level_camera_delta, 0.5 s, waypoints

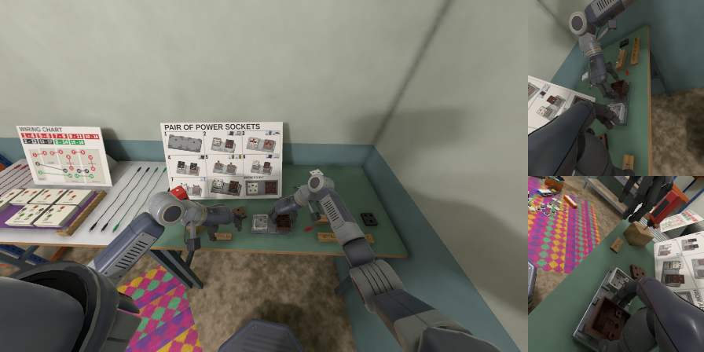R 81 650 396, 0 100 0, -100 0 4, 53, tips 15 12 124, 24 79 125, 6 80 125, -10 42 56, -22 42 51. L -129 559 294, 0 100 0, -86 0 -51, 71, tips 15 -4 124, 24 -90 125, 6 -89 125, -10 -40 66, -21 -39 60. Base. Camera 693, 0 70 71, 100 0 0

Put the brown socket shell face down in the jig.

R500511501500501501485t501515498i499492499m500492498r500500500l501499501 L500500500500500500499t500500500i500500500m500500500r500500500l500500500
